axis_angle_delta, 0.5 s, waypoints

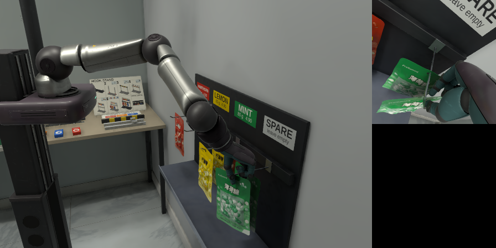R 635 -300 1094, 0 0 -100, 99 11 0, 2, tips 15 35 124, 16 59 126, 6 44 74, -10 40 65, -21 39 59. Camera 438 -947 1522, 7 93 -36, 100 -8 0

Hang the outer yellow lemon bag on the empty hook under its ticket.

position: 0.0 0.0 1.0; gripper: 0.4; thumb: 0.0 -0.3 0.0; index: 0.0 0.3 0.0; middle: 0.0 0.0 0.0; ring: 0.0 0.0 0.1; little: 0.0 0.0 0.1
